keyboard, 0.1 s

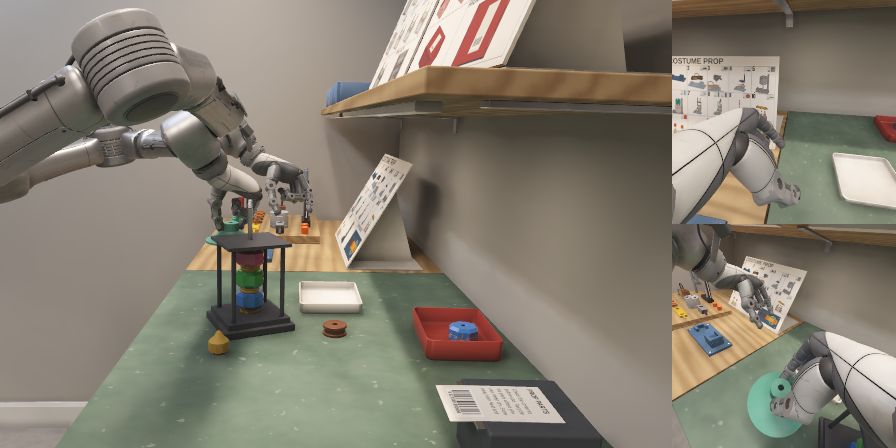R -200 207 1114, -19 90 38, 89 0 45, 16, tips 14 26 134, 16 68 135, 7 48 71, -10 45 62. L -92 198 1289, 26 84 -47, -88 0 -48, 40, tips 12 -12 134, 16 -89 135, 7 -47 80, -11 -43 71. Base. Camera 360, 1 18 98, 100 -3 0

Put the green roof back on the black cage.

R> d5 r22 s11 x14 middle 0 1 -1 ring -1 1 -1 L> x1
